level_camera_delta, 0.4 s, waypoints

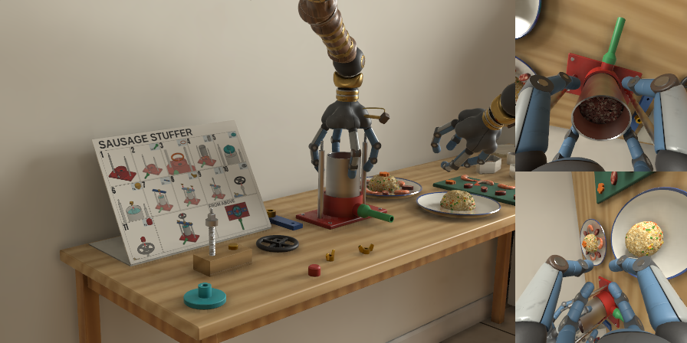R 523 425 1955, -38 63 67, -35 58 -74, 48, tips 0 -33 179, 33 0 179, 0 34 179, -34 0 179. L 234 451 1922, -1 100 1, 20 1 -98, 108, tips 0 64 179, 63 0 178, 0 -63 178, -64 0 178. Base. Camera 591, 0 24 97, 100 0 0

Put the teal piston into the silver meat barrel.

R500500500500500500501t500500500i499500500m499500500r500500499 L500436501500500500501t500500500i500500500m500500500 B500500500
